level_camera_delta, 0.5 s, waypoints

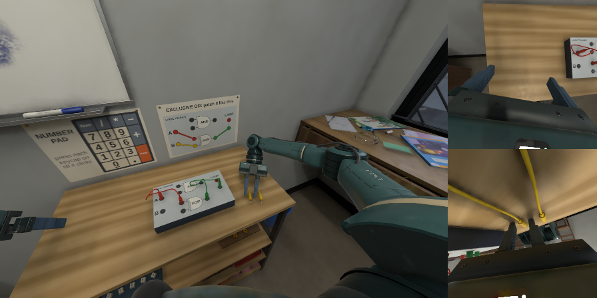R 106 492 383, -14 72 -68, 98 0 -20, 26. L -429 329 167, -7 87 49, 99 0 13, 110. Base. Camera 1290, 0 58 81, 100 0 0

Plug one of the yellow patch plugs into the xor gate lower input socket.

R500502500500500500476 L501500500 B500500500
